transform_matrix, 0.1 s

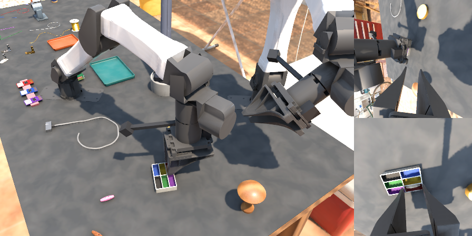R 352 46 26, 0 0 -100, -96 -27 0, 38. L 301 221 151, 19 -71 -68, -18 65 -73, 26. Camera 820 103 575, -76 -6 -65, -8 100 0
right matrix: 0.272 -0.962 -0.001 0.352 -0.962 -0.272 -0.001 0.046 0.000 0.001 -1.000 0.026; gripper: 0.038
left matrix: -0.966 -0.179 0.186 0.301 -0.258 0.654 -0.711 0.221 0.006 -0.735 -0.678 0.151; gripper: 0.026

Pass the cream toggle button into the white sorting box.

right matrix: 0.270 -0.963 -0.001 0.352 -0.963 -0.270 -0.001 0.046 0.000 0.001 -1.000 0.028
left matrix: -0.966 -0.180 0.185 0.301 -0.258 0.654 -0.711 0.221 0.007 -0.735 -0.678 0.150
